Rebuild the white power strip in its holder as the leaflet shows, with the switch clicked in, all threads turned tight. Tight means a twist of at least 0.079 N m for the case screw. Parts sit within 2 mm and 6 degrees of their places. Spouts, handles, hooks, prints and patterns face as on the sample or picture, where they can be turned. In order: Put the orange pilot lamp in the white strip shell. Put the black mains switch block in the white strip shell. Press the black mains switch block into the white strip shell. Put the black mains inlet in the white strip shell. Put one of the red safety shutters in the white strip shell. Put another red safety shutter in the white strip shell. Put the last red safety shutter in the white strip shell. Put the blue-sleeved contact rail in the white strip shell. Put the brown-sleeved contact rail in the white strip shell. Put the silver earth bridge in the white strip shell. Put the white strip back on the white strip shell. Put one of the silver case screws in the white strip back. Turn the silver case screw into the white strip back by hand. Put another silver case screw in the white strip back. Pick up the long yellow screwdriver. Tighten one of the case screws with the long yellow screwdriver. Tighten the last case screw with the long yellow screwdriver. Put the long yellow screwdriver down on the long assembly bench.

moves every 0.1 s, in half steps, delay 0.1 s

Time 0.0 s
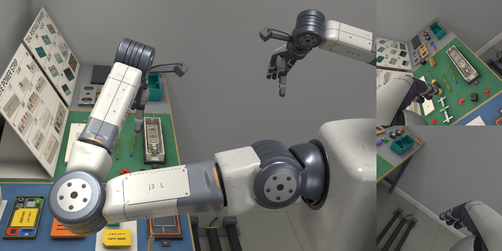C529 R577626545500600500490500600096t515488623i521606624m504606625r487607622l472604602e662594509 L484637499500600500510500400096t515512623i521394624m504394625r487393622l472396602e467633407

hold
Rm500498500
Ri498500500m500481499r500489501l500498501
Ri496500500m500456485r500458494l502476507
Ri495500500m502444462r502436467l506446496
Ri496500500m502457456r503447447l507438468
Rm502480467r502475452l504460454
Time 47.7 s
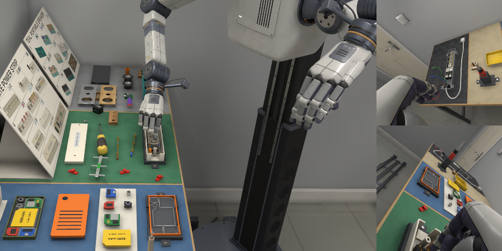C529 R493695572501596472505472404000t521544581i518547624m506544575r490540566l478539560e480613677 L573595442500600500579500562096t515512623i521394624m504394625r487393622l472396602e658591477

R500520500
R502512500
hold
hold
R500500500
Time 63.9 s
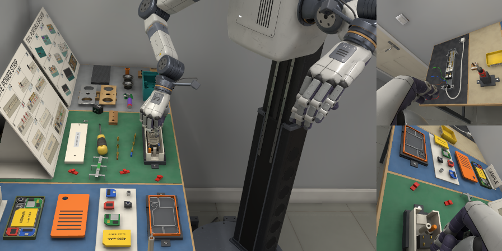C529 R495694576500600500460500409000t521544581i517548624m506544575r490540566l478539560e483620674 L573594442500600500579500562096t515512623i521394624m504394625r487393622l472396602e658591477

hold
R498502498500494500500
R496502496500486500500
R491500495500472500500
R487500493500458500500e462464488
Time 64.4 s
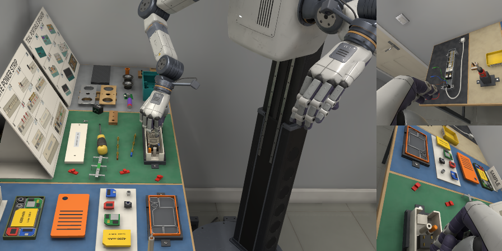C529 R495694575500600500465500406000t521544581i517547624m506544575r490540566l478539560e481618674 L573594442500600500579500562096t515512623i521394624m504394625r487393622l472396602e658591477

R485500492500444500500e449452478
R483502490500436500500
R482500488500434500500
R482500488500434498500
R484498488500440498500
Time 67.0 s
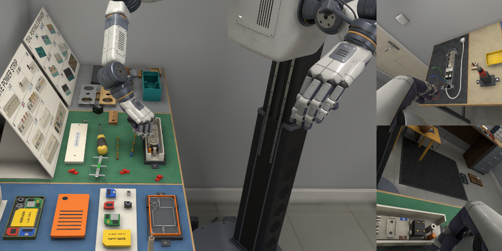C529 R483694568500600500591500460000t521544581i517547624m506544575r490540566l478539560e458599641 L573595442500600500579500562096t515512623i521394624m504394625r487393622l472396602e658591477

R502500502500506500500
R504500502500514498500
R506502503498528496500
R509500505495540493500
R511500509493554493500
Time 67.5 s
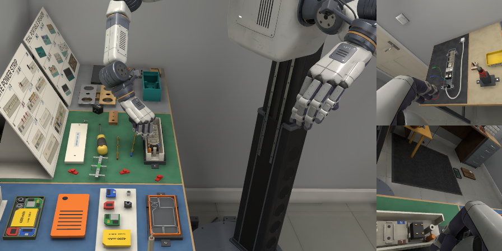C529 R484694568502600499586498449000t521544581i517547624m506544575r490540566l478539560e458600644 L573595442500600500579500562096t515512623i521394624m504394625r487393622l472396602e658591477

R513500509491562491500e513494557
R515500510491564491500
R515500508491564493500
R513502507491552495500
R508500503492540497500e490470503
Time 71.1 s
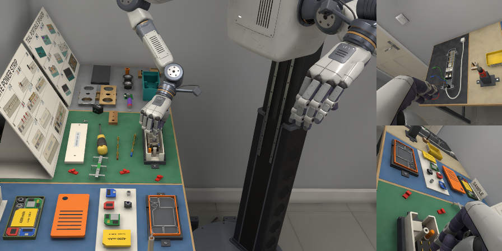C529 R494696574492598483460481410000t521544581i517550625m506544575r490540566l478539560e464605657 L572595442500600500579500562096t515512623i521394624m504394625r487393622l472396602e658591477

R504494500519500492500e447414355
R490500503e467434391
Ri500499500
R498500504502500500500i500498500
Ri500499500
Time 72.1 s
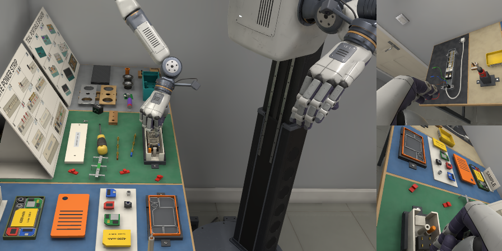C529 R495694575499600497460497408000t521544581i518546624m506544575r490540566l478539560e455590634 L573595442500600500579500562096t515512623i521394624m504394625r487393622l472396602e658591477

hold
hold
hold
hold
Rt500500502i499503501
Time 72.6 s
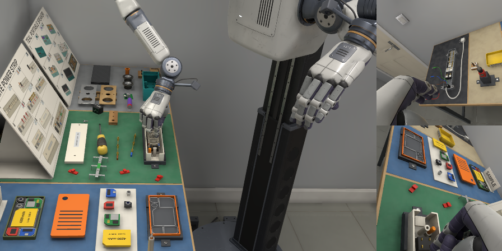C529 R495694575499600497460497408000t521544581i518548625m506544575r490540566l478539560e455590634 L573595442500600500579500562096t515512623i521394624m504394625r487393622l472396602e658591478

Rt500498517i498517504
Rt497481538i497538504
Rt495458541i498549499
Rt495448526i499542495
Ri500525495l501501500
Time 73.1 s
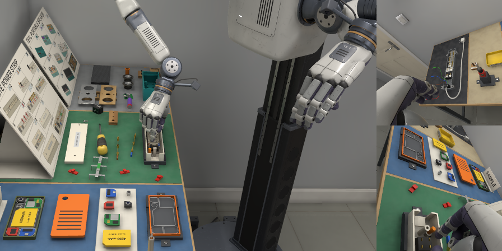C529 R495694575499600497460497408032t517519622i515589628m506544575r490540566l478539560e455590634 L573595442500600500579500562096t515512623i521394624m504394625r487393622l472396602e658591478

Rt499480499
Rt500492498
hold
hold
hold
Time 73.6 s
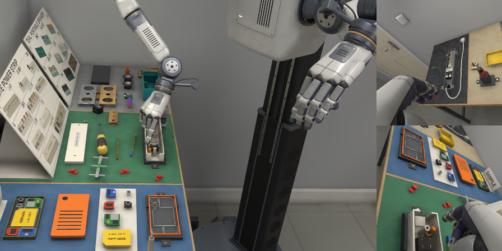C529 R495694575499600497460497408072t515488623i515606624m506544575r490540566l479539560e455590634 L573595442500600500579500562096t515512623i521394624m504394625r487393622l472396602e658591478

hold
hold
hold
hold
R500500502
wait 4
R502500498498500498500
R507498491496498498500
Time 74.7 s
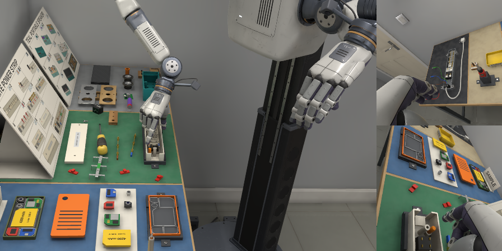C529 R495694575499600497460497408072t515488623i515606624m506544575r490540566l479539560e455590634 L573595442500600500579500562096t515512623i521394624m504394625r487393622l472396602e658591478

R516498482493494495500
R527496471489490493500e504516502
R536494460485486490500e507524509
R545490452481484488500e510532513
R550484446476482487500e509532511
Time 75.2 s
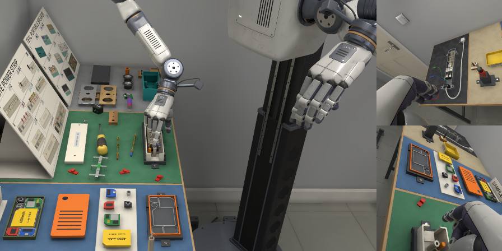C529 R501693568505599489466491406072t515488623i515606624m506544575r490540566l479539560e455593634 L573595442500600500579500562096t515512623i521394624m504394625r487393622l472396602e658591478

R558480441472478487500e514540513
R561476438470474487500e516544518
R564472440470472487500e518546520
R562470442469470490500e523550524
R560468447467468492500e525552527
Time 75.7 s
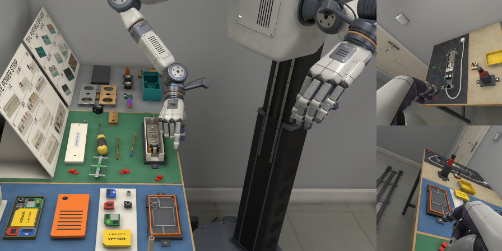C529 R515687553519593470484473405072t515488623i515606624m506544575r490540566l479539560e458602637 L573595442500600500579500562096t515512623i521394624m504394625r487393622l472396602e658591477

R555470455467466496500e530554531
R548474464470466500500e534556536
R539482475472466505500e539556540
R528490485475466513500e543554543
R515490490478466521500e541548544
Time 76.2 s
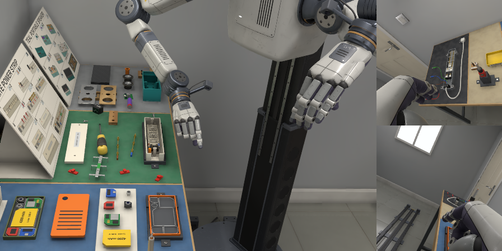C529 R528681544530584455510450414072t515488623i515606624m506544575r490540566l479539560e465615644 L573595442500600500579500562096t515512623i521394624m504394625r487393622l472396602e658591477

R499480490478464533500e537538542
R483472490477462543500e532528536
R465470492480462551500e530520537
R446482500485464558500e528518537
R427492511491468563500e528516537
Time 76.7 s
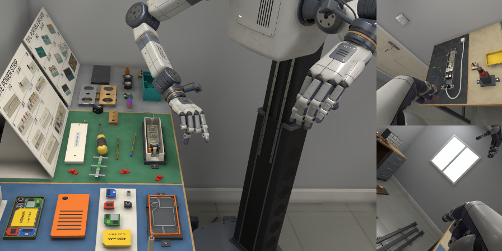C529 R522676541515584448556449434072t515488623i515606624m506544575r490540566l479539560e475624655 L573595442500600500579500562096t515512623i521394624m504394625r487393622l472396602e658591478

R408500523498472567500e527512539
R389506533504476570500e527510539
R370510545512480571500e527508539
R356510559520488570500e529506539
R369506566527502555500e534512536
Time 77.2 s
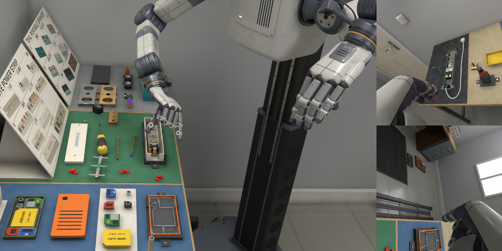C529 R497677549480585450584488447072t515488623i515606624m506544575r490540566l479539560e480626663 L573595442500600500579500562096t515512623i521394624m504394625r487393622l472396602e658591477

R416502554525528525500e550528528
R472498535517552490500e565544521
R507496521506568469500e574548516
R512498521504572465500e578544517
R505500528502572466500e578538517
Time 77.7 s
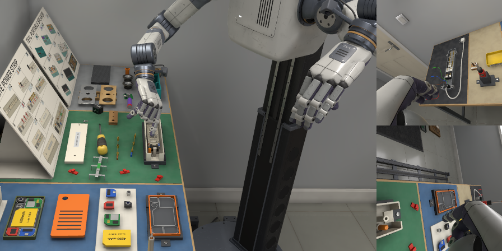C529 R483677561466591477558501419072t515488623i515606624m506544575r490540566l479539560e496635670 L573595442500600500579500562096t515512623i521394624m504394625r487393622l472396602e658591477

R500502534502570468500e579532519
R495502541502570470500e577526519
R493504543503568471500e575520517
R489506548501566474500
R490506550501562476500
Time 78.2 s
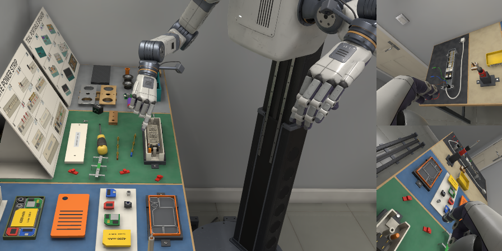C529 R483678570481598492509494401072t515488623i515606624m506544575r490540566l479539560e511640674 L573595442500600500579500562096t515512623i521394624m504394625r487393622l472396602e658591477

R488506552502558480500
R488506550502554482500e556504516
R489506548500548486500e550500514
R491504543501542488500e542498513
R492504539501536490500e539498510
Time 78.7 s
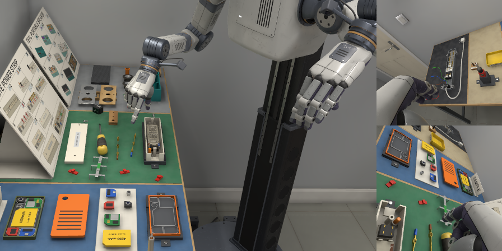C529 R480680583496600499461497408072t515488623i515606624m506544575r490540566l479539560e528641679 L573595442500600500579500562096t515512623i521394624m504394625r487393622l472396602e658591477

R494504533501530492500e531498506
R495502527502522496500e523498505
R496502519502516498500e515498504
Re508498501
hold
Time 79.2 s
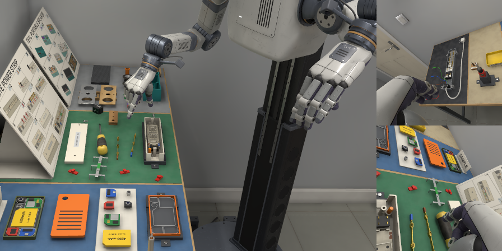C529 R479680589500600500445500417072t515488623i515606624m506544575r490540566l479539560e533640681 L573595442500600500579500562096t515512623i521394624m504394625r487393622l472396602e658591477

R500500502
hold
hold
R493502505500494500500t500505502i501498501
R485504514500486500500t500515502i500488502
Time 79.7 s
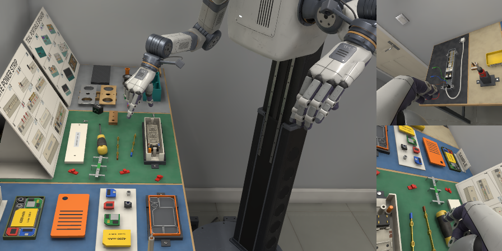C529 R479681590500600500446500416071t515489623i515606624m506544575r490540566l479539560e533640681 L573595442500600500579500562096t515512623i521394624m504394625r487393622l472396602e658591478

R471508528500472500500
R458512541500458498500i500487501
R446516553500444498500t500507499i500489500e393412563
R437518562500436498500t500510500i500490500e385402552
R433518564500434500500t500512500i500490500e395410532
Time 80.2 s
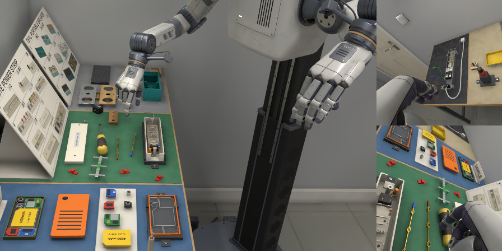C529 R469684600500600500480501402043t515507625i515586626m506544575r490540566l479539560e512623693 L573595442500600500579500562096t515512623i521394624m504394625r487393622l472396602e658591478

R433516564500436500500t500501500i500501500e417434510
R433516564500434500500t500504500i500496500m500500498r500500498l500500498e436466489
R435516564500432498500i500496500m500500499r500499500l500499500
R435518564500432498500t500503500i500497500m500500501r500500501
R435518564498432500500t500503500i500496500m500500501r500500501l500500501
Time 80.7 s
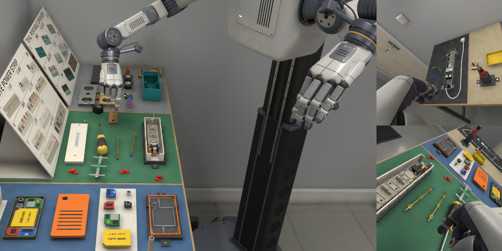C529 R454687614500600501528501404033t515514625i515580626m506544573r490540565l479539559e498615693 L573595442500600500579500562096t515512623i521394624m504394625r487393622l472396602e658591477

R435520564500432500500i500496499
R437518562500432500500t500506499i500492499m500500497r500500497l501501498
R440516557502438500500t500501500i500497500m500500499r500500499l501500500
R449514550500446500500i500502500m500500501r500500501
R464512536502462500500m500500502l500500501
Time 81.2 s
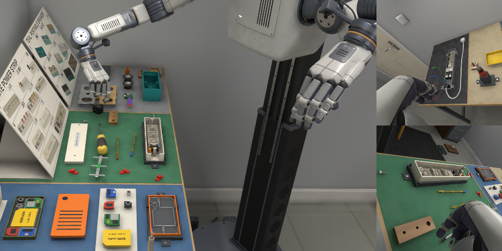C529 R439691629500600500574500432026t515517624i515574625m506544573r490540565l479539559e486618680 L573595442500600500579500562096t515512623i521394624m504394625r487393622l472396602e658591478

R476506523502474500500r500500501
R489504511
hold
hold
R500500500500500502500
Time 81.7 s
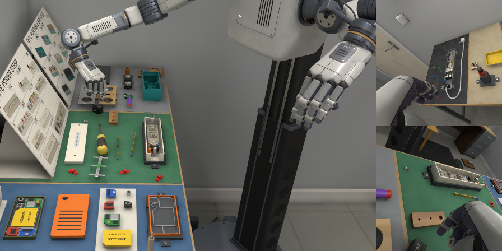C529 R435693633501600500583500444029t515516625i515577625m506544574r490540566l479539560e481618673 L573595442500600500579500562096t515512623i521394624m504394625r487393622l472396602e658591478

hold
hold
R507514505500498500500
R513528509500494500500
R515544508
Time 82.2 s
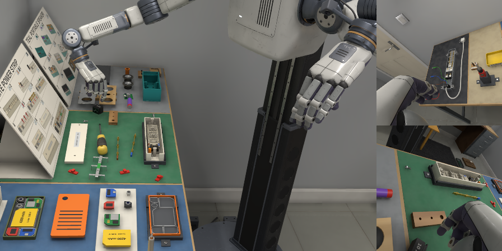C529 R436695634500600500584500446029t515516625i515578625m506544574r490540566l479539560e481619674 L573595442500600500579500562096t515512623i521394624m504394625r487393622l472396602e658591478

R506546503
R502542502
R500530500
R500516498
R500508498
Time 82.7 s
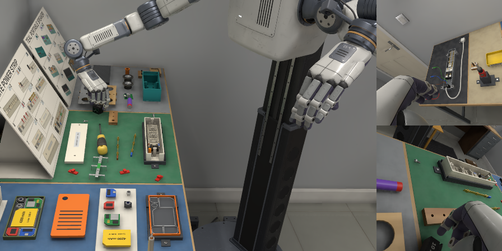C529 R437703634500600500585500447029t515516625i515578625m506544574r490540566l479539560e482622670 L573595442500600500579500562096t515512623i521394624m504394625r487393622l472396602e658591478

hold
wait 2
Rt500506499i500496500
hold
Rt500506500i500496500
Ri500496500
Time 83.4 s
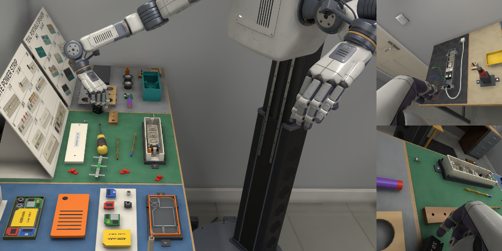C529 R437704634500600500585500447023t515521624i515574625m506544574r490540566l479539560e482623669 L573595442500600500579500562096t515512623i521394624m504394625r487393622l472396602e658591478

Rt500503500i500496500
Rt500504500i500496500
Rt500504500i500496500
Rt500504500i500496500
Rt499500500i500499500
Rt500508498i501492498m500500498r500500498l500500499
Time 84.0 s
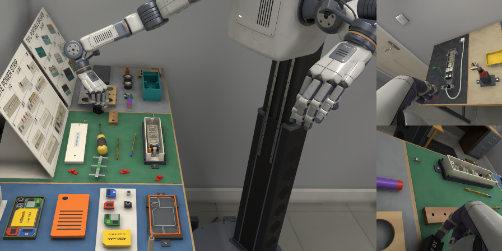C529 R437704634500600500585500447016t515525625i515570625m506544574r490540566l479539560e482623670 L573595442500600500579500562096t515512623i521394624m504394625r487393622l472396602e658591478

Rt501517495i502483495m500500497r500500497l500500497
Rt503523493i503479493m500500497
Rm500500497r500500497l501500497
Ri503479493m500500497r500500497l501501498
Rm500500497l501501498
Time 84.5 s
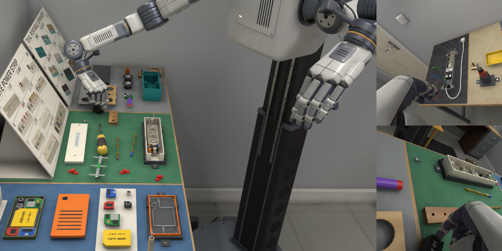C529 R437704634500600500585500447014t515527624i516568625m506544570r490540562l479540556e482623670 L573595442500600500579500562096t515512623i521394624m504394625r487393622l472396602e658591478

Rm500500497r500500497l500500498
Ri502479494m500500497l500500498
hold
Rm500500497r500501497l500501498
hold
hold
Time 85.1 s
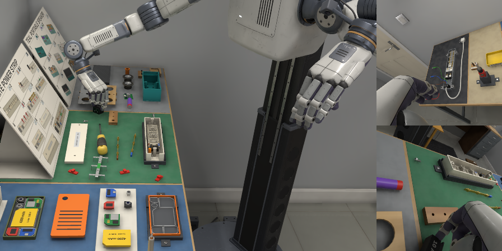C529 R437704634500600500585500447014t515527624i515568625m506544565r490540558l479540553e482623670 L573595442500600500579500562096t515512623i521394624m504394625r487393622l472396602e658591478

R500488500t502522493m500501498r499501499l500501498
R500472500
R502448498
R509436489498498500500r500502499
R521442473498494500500
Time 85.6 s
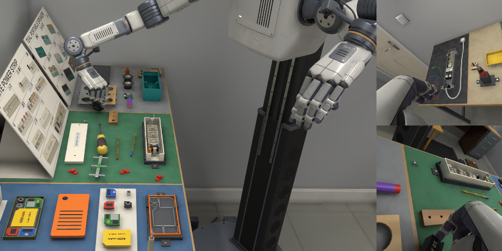C529 R437699634500600500585500447014t515527624i515568625m506545563r490541557l478542551e482621672 L573595442500600500579500562096t515512623i521394624m504394625r487393622l472396602e658591478

R535462456500488500500
R551482434500484500500
R561494418500480500500
R570500409500478498500
R572500407500476500500
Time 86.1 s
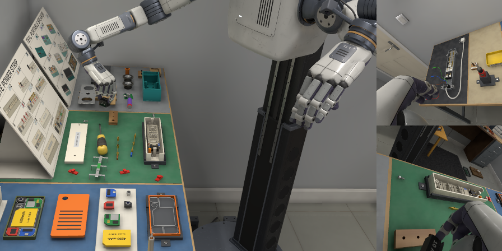C529 R448690620499600500591501458014t515527624i515568625m506545563r490543556l478542551e484621675 L573595442500600500579500562096t515512623i521394624m504394625r487393622l472396602e658591477

R571500405500476500500
R571500405500476500500
R571500405500478500500
R570500407500478500500
R572500407500478500500
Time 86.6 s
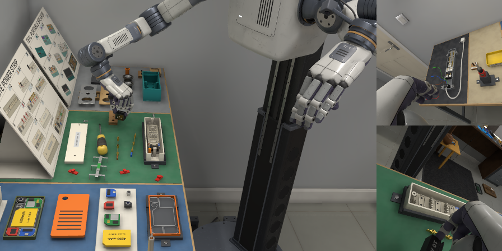C529 R464690600499600500597501474014t515527624i515568625m506545563r490543556l478542551e484627666 L573595442500600500579500562096t515512623i521394624m504394625r487393622l472396602e658591477

R572500407500476498500
R573500403498476500500
R571500405498476500500
R572500407500478500500
R570500409500478500500
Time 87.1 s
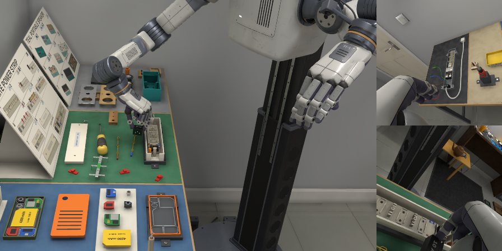C529 R483691574499600500600501496014t515527624i515568625m506545563r490543556l478542551e485637645 L573595442500600500579500562096t515512623i521394624m504394625r487393622l472396602e658591477

R559500423500482500500t501521493
R547500438500486500500
R532506460500490500500
R518512478
R507514493
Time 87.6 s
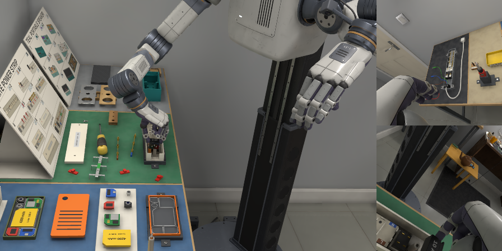C529 R495691559498600500600502509014t515527624i515568625m506545563r490543556l478542551e487640631 L573595442500600500579500562096t515512623i521394624m504394625r487393622l472396602e658591477

R502506498
hold
hold
R500504498502498500500
R500508496504496500500
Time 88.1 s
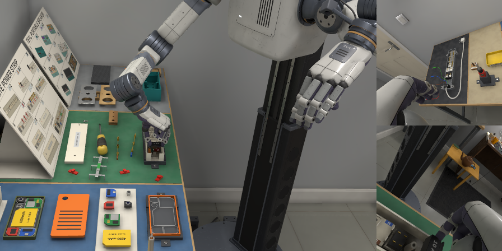C529 R495692558499600500600501509014t515527624i515568625m506545563r490543556l478542551e488640631 L573595442500600500579500562096t515512623i521394624m504394625r487393622l472396602e658591478

R500508496
R498506498
R498504500502500502500
R500504500
R502504500
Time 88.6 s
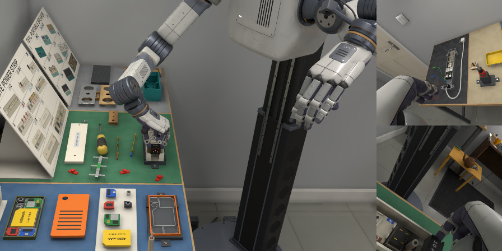C529 R495694558498600503599502511014t515527624i515568625m506545563r490543556l478542551e488640628 L573595442500600500579500562096t515512623i521394624m504394625r487393622l472396602e658591478

hold
hold
hold
hold
hold
hold
